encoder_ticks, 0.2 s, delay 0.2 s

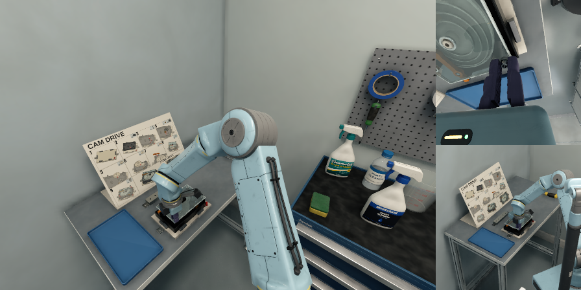R joints 13 39 39 112 -49 49 -74, 516 122 72, 0 0 -100, -95 -31 0, 10. Torso joints 524. Base. Camera 23 151 683, 79 -31 -53, -37 -93 0
2197,2489,2490,3317,1495,2608,1210,10,524,0,0,2048

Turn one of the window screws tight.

2097,2454,2355,3313,1631,2562,1708,0,524,0,0,2048
